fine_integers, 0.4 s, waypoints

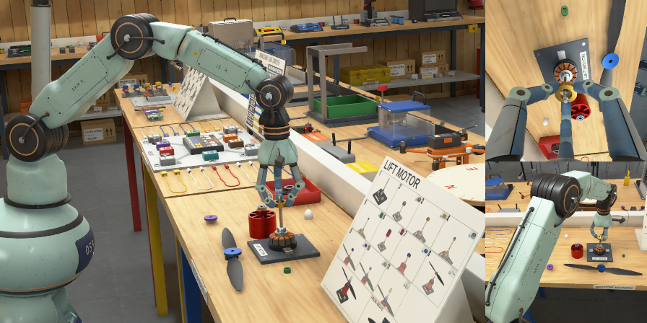R 575 -147 125, -1 0 -100, -89 45 1, 28, tips 0 -22 146, 19 11 146, -20 11 146. Base. Camera 602 -1868 662, -6 97 -25, 100 5 -6
57532,-14682,12457,16449,-26710,-92,2837,0,-2189,14600,1852,1063,14616,-2030,1148,14601,0,0,0

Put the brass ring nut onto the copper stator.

57542,-14675,7618,16449,-26742,-38,1344,0,-1295,14200,455,466,14018,-630,451,13900,3,-2,0
